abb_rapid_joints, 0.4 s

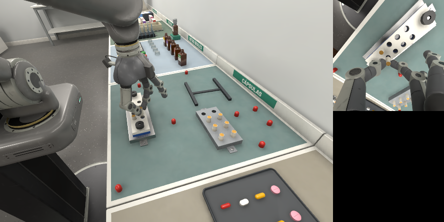R joints 95 46 105 138 -71 79 -24, 377 -51 82, 0 0 -100, 74 68 0, 7, tips 0 -17 175, 30 95 177, 0 13 177, -30 98 175. Torso joints 665. Base. Camera 361 -472 407, 18 74 -65, 96 -28 -6
MoveAbsJ [94.6,45.6,105.5,138.1,-71.1,79.1,-24.1], vmax, fine, tool0;
g_MoveTo 7.0;
Set_thumb [0.0,-17.3,175.0];
Set_index [30.3,94.5,176.6];
Set_middle [0.0,13.0,177.2];
Set_ring [-30.3,97.9,175.4];
Set_torso [664.8];
Set_base [0.0,0.0,0.0];

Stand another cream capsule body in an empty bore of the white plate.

MoveAbsJ [93.1,45.7,102.6,139.0,-72.2,76.6,-22.2], vmax, fine, tool0;
g_MoveTo 0.0;
Set_thumb [0.0,-10.5,172.6];
Set_index [30.3,94.4,176.7];
Set_middle [0.0,2.0,172.8];
Set_ring [-30.3,98.0,175.3];
